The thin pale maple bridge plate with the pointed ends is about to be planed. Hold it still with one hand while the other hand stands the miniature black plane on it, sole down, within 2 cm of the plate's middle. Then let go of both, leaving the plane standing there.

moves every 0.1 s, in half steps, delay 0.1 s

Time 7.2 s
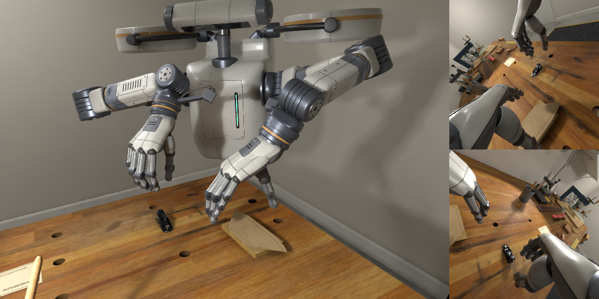C519 R462572412500600501450501413037t515521624i521573625m504573625r488574622l473576609e412535463 L505577389499600500599501516096t515512623i521394624m504394626r487393622l472396602e577517436

R501506484500534500500e530474482 L537498488501512498500
R501504482500536500500e532472482 L537496488499512498500
R502506484499536502500e534474483 L537496488499512496500
R502508484498534501500e536476483 L537498488501512496500
R502510484498534499500e534478485 L535498487501512498500e496496499
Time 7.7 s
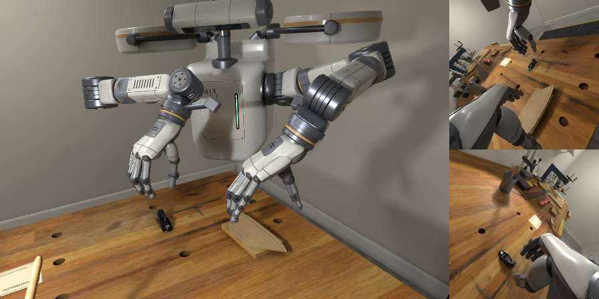C519 R462574408500600501426500432038t515520624i521573625m504573625r488574622l473576609e420529459 L515576386502600500600498505096t515512623i521394624m504394626r487393622l472396602e578520436

R502510486500530500500e530480488 L530498490501510498500e496494499
R501508490500526500500e527482491 L526496491501510498500e496498499
R500508492500518500500e520484495 L521498493
R502506494500510500500e513490498 L514500496500504500500
R501506498500506500500e509492498
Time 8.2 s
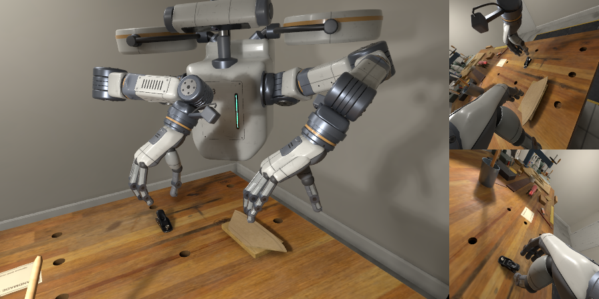C519 R462576405500600500412500452038t515520624i521573625m504573625r488574622l473576609e428524456 L522575384502600500600498497096t515512623i521394624m504394626r487393622l472396602e578519436

R501506498e504490501 L502500499
Re502494501 L502500499501500498500
R500502500
hold
hold
hold
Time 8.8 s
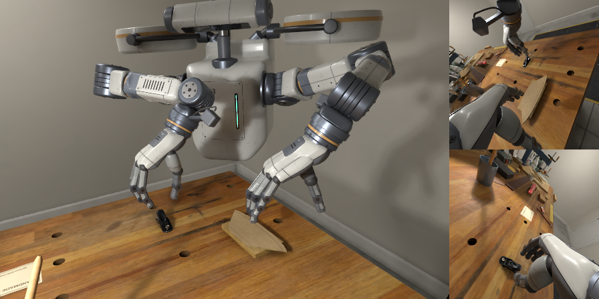C519 R462577405500600500412500453038t515520624i521573625m504573625r488574622l473576609e429522456 L523575383503600500600497496096t515512623i521394624m504394626r487393622l472396602e578520436

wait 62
R499516496 L512514495
R498530493 L522530490
R498538491 L527538487
R498536493 L524538490
R499532496 L518532495
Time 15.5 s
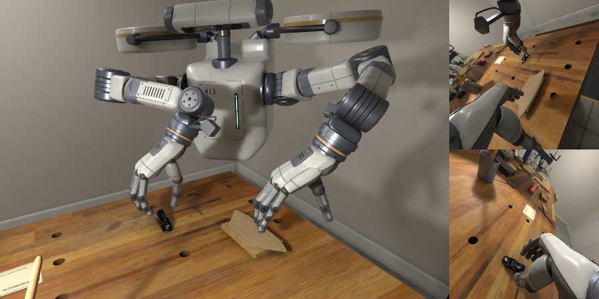C519 R462583403500600500412500453038t515520624i521573625m504573625r488574622l473576609e429526455 L527582381503600500600497496096t515512623i521394624m504394626r487393622l472396602e578523435

R501524498 L511522497
R500518500 L507516498
R500510500500498500500 L504510499
L504510499
hold
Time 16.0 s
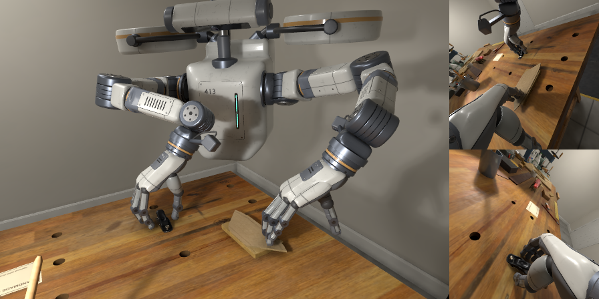C519 R462588403500600500412500453038t515520624i521573625m504573625r488574622l473576609e429528454 L529586381502600500600498496096t515512623i521394624m504393625r487393622l472396602e579525435

hold
Lm499502501
hold
Lm499503501
hold
Rt500503500i500496500m500497500r500496500l500497500
Rt500512500i500488500m500488500r500488500l500489500
R501498498i500488500r500488500l500489500 Lm498504501
Rt500502500i500498500m500499500r500494500l500494500
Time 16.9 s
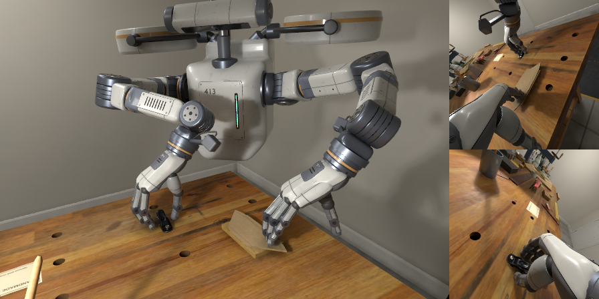C519 R462588403500600500412500453031t515524624i521570626m504570625r488570622l472572610e429528454 L530586381501600500600499496096t515512623i521394624m505392625r487393622l472396602e579525435

Rt501508498i500496499m500498499r500496500l500496500 Lm498504502
Rt501514496i500493498m500497499r500497500l500496500
Rt502518495i500490497m500494498r500498500l500498500 Lm499504502
Rt501515495i499490497r500497500l500497500 Lm499504501
Rm500495498
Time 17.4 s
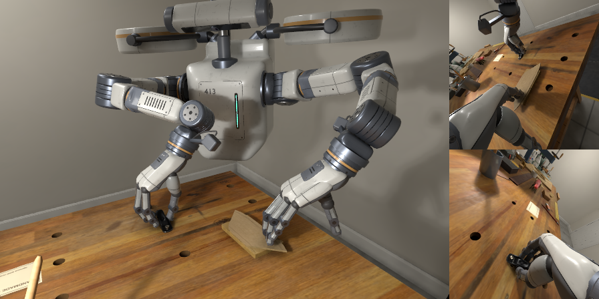C519 R462588403500600500412500453016t515532624i521564625m504564625r488560622l472562610e429528454 L529586381501600500600499496096t515512623i521394624m504393625r487393622l472396602e579525435

R500490500 Lm499504501
R502480499t501514496i500490497
R516472494500494500500 Lm499505501
R534470489500488500500
R557474483500478500500
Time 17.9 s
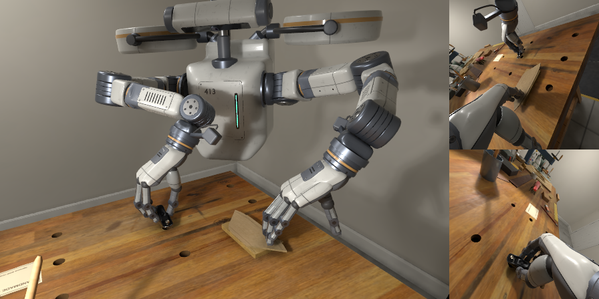C519 R464583402500600500413500450016t515532624i521563625m504564625r488559622l472561610e432525454 L529586381501600500600499496096t515512623i521394624m504393625r487393622l472396602e579525435

R575480478500468500500
R584488476500462500500e548504487
R586492475500462500500e548518487
R586496475500462500500e551518488
R584496474498464499500
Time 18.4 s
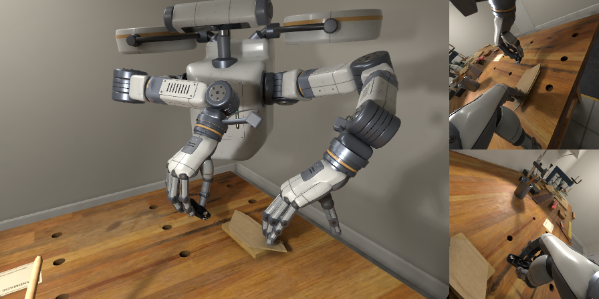C519 R483579397500600500431500428016t515532624i521563625m504564625r488559622l472561610e442526451 L529586381501600500600499496096t515512623i521394624m504393625r487393622l472396602e579525435

R573498477498470499500
R561502482500476500500
R543508487500486500500
R527512491e523518498
R514512496e513520498
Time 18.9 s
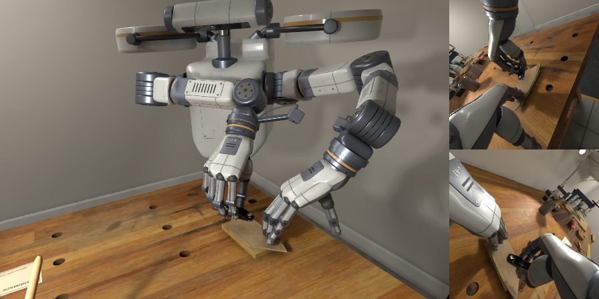C519 R502580392499600500451500413016t515532624i521563625m504564625r488559622l472561610e456529450 L529586381501600500600499496096t515512623i521394624m504393625r487393622l472396602e579525435

R505512497e502518499
Re498510499
hold
hold
hold
hold
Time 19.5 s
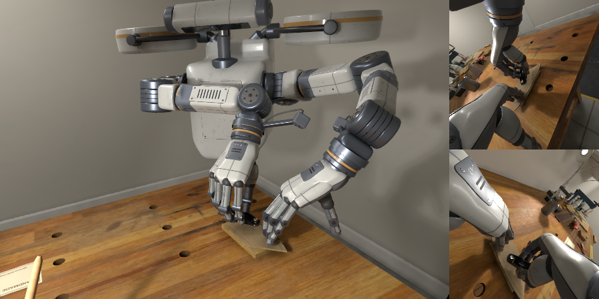C519 R503581392500600500451500413016t515532624i521563625m504564625r488559622l472561610e457531450 L529586381501600500600499496096t515512623i521394624m504393625r487393622l472396602e579525435

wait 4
Lm499505501
R501504496
R505508491
R510512488
R509516490 Lm499505502
R505516491
R502512494
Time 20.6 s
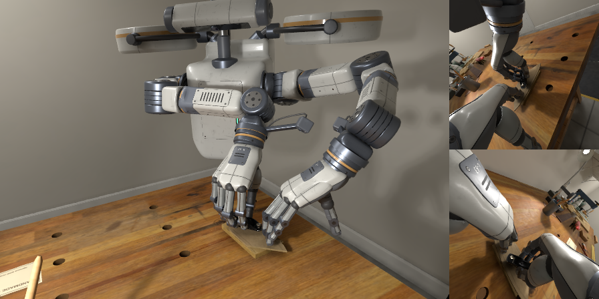C519 R505584390500600500451500413016t515532624i521563625m504564625r488559622l472561610e460533450 L529586381501600500600499496096t515512623i521394624m504393625r487393622l472396602e579525435

R501508496
hold
Lm499505501
R500504500
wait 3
R500502500t501509497i500493498m500497499 Lm499505500
Rt500502500i500498500m500499500
R501500498t500498500i500502500m500502500r500502500l500502500
Rt500497500i500504500m500504500r500504500l500504500
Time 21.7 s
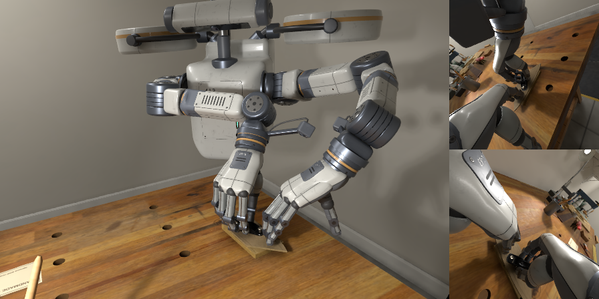C519 R505585389499600500451500413017t515531624i521564626m504564625r488559622l472561610e460534450 L529586381501600500600499496096t515512623i521394624m503395625r487393622l472396602e579525435

R500498500t500493500i500507500m500507500r500510500l500509500
R500496500t500480500i500519500m500518500r500519500l500522500 Lm500502501
R500492500t500470501i500528500m500526501r500532500l500527499
R500484500t500467499i500533498m500534500r500536500l499529495 L502506501
R497470503t500475498i500523498r500525500l501519494 L500500500m500501502
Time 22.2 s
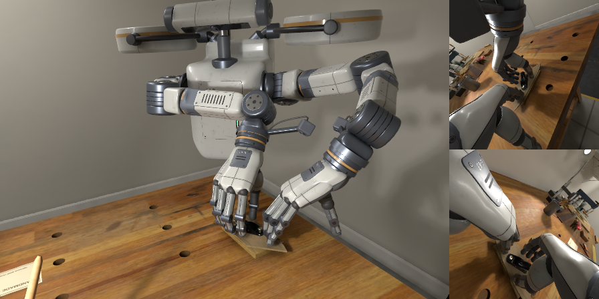C519 R505584390500600500451500413065t515508625i521588626m504587626r487585623l472587610e460532450 L530586381501600499600499496096t515512623i521394624m503395625r487393622l472396602e579525435

R493452509t500485498r500515499l501511495 L498492499
R485430525r500506499l501507496 L501472496
R479418538 L509450492m500499500
R478426541e461448512 L524438488m501498499
R479444538e467452513 L537434481
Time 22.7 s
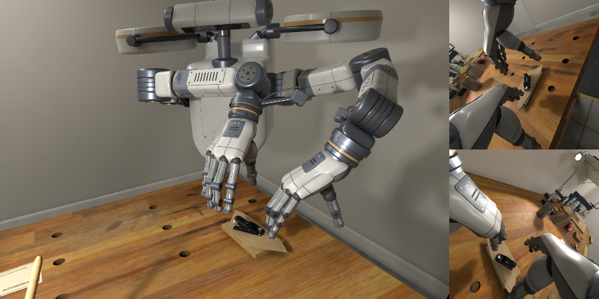C519 R502567395500600500451499413096t515487623i521605624m504606625r487607622l473602603e453521451 L531578379503600500600497496096t515512623i521394624m503396627r487393622l472396602e578522436

R484464529e476464512 L540444482
R488478519e483476510 L535458485m500499499
R495490509 L526474489
R499498502 L517484492
L509492496
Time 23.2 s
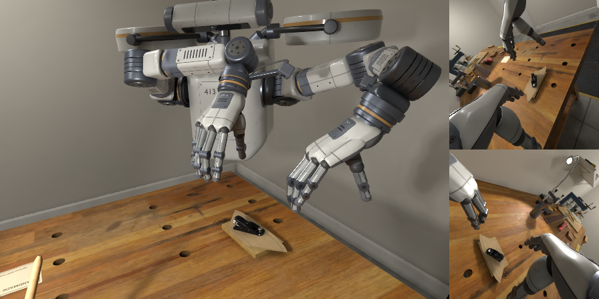C519 R498559401500600500451500413096t515487623i521605624m504606625r487607622l473602603e449516453 L540566375503600500600497496096t515512623i521394624m504394625r487393622l472396602e576519435

hold
hold
R500500500
hold
hold
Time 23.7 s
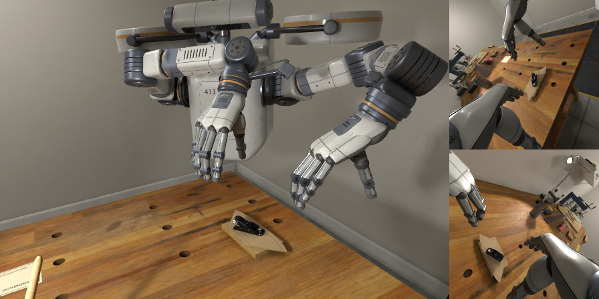C519 R498559401499600500451500413096t515487623i521605624m504606625r487607622l473602603e449516453 L541565375503600500600497496096t515512623i521394624m504394625r487393622l472396602e576519435

hold
hold
hold
hold
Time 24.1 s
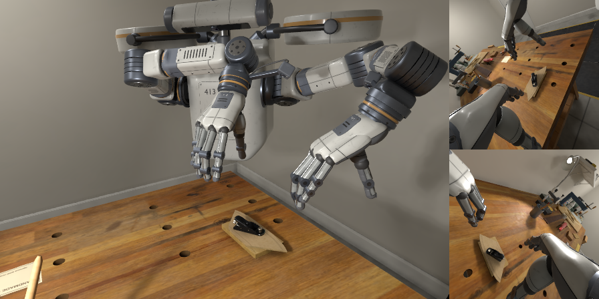C519 R498559401499600500451500413096t515487623i521605624m504606625r487607622l473602603e449516453 L541566375503600500600497496096t515512623i521394624m504394625r487393622l472396602e576519435

hold
hold
hold
hold
hold
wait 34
done
